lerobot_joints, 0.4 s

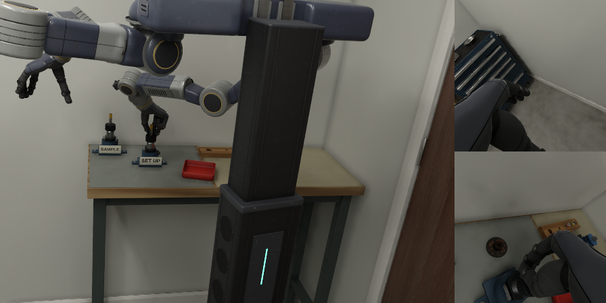R joints -37 58 -8 26 -30 -95 107, 569 33 105, 1 -1 -100, 41 -91 1, 0, tips 26 49 118, 24 55 125, 10 56 125, -10 43 56, -22 42 51. L joints 104 99 -88 131 62 -71 86, 361 399 314, 11 -9 -99, -65 -76 0, 96, tips 15 12 123, 21 -106 124, 4 -106 125, -13 -107 122, -28 -104 102. Torso joints 698. Base. Camera -957 567 704, 81 -45 -37, -44 -89 11
{"right_j1.pos": -37.0, "right_j2.pos": 58.0, "right_j3.pos": -8.0, "right_j4.pos": 26.3, "right_j5.pos": -29.5, "right_j6.pos": -94.9, "right_j7.pos": 107.2, "right_grip.pos": 0, "right_thumb_x.pos": 25.9, "right_thumb_y.pos": 48.7, "right_thumb_z.pos": 118.3, "right_index_x.pos": 23.9, "right_index_y.pos": 54.6, "right_index_z.pos": 125.4, "right_middle_x.pos": 10.0, "right_middle_y.pos": 56.1, "right_middle_z.pos": 125.4, "right_ring_x.pos": -10.0, "right_ring_y.pos": 43.1, "right_ring_z.pos": 55.9, "right_little_x.pos": -21.8, "right_little_y.pos": 41.6, "right_little_z.pos": 51.0, "left_j1.pos": 103.6, "left_j2.pos": 98.8, "left_j3.pos": -88.5, "left_j4.pos": 130.6, "left_j5.pos": 61.5, "left_j6.pos": -71.4, "left_j7.pos": 86.4, "left_grip.pos": 100, "left_thumb_x.pos": 15.0, "left_thumb_y.pos": 12.0, "left_thumb_z.pos": 123.1, "left_index_x.pos": 21.1, "left_index_y.pos": -105.7, "left_index_z.pos": 124.2, "left_middle_x.pos": 4.0, "left_middle_y.pos": -106.2, "left_middle_z.pos": 125.3, "left_ring_x.pos": -12.5, "left_ring_y.pos": -106.9, "left_ring_z.pos": 121.6, "left_little_x.pos": -28.2, "left_little_y.pos": -104.4, "left_little_z.pos": 102.2, "t1.pos": 698.4, "forward.pos": 0.0, "left.pos": 0.0, "turn_left.pos": 0.0}

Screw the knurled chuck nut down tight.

{"right_j1.pos": -37.5, "right_j2.pos": 57.7, "right_j3.pos": -8.0, "right_j4.pos": 26.9, "right_j5.pos": -29.2, "right_j6.pos": -95.2, "right_j7.pos": 107.1, "right_grip.pos": 12, "right_thumb_x.pos": 16.0, "right_thumb_y.pos": 27.5, "right_thumb_z.pos": 121.5, "right_index_x.pos": 21.3, "right_index_y.pos": 65.9, "right_index_z.pos": 126.1, "right_middle_x.pos": 5.9, "right_middle_y.pos": 66.4, "right_middle_z.pos": 124.5, "right_ring_x.pos": -10.0, "right_ring_y.pos": 41.5, "right_ring_z.pos": 61.0, "right_little_x.pos": -21.8, "right_little_y.pos": 40.6, "right_little_z.pos": 55.1, "left_j1.pos": 104.1, "left_j2.pos": 98.7, "left_j3.pos": -88.4, "left_j4.pos": 130.6, "left_j5.pos": 61.6, "left_j6.pos": -71.1, "left_j7.pos": 86.1, "left_grip.pos": 100, "left_thumb_x.pos": 15.0, "left_thumb_y.pos": 12.0, "left_thumb_z.pos": 123.1, "left_index_x.pos": 21.1, "left_index_y.pos": -105.7, "left_index_z.pos": 124.2, "left_middle_x.pos": 4.0, "left_middle_y.pos": -106.2, "left_middle_z.pos": 125.3, "left_ring_x.pos": -12.6, "left_ring_y.pos": -106.9, "left_ring_z.pos": 121.6, "left_little_x.pos": -28.2, "left_little_y.pos": -104.4, "left_little_z.pos": 102.2, "t1.pos": 698.4, "forward.pos": 0.2, "left.pos": 0.0, "turn_left.pos": 0.0}
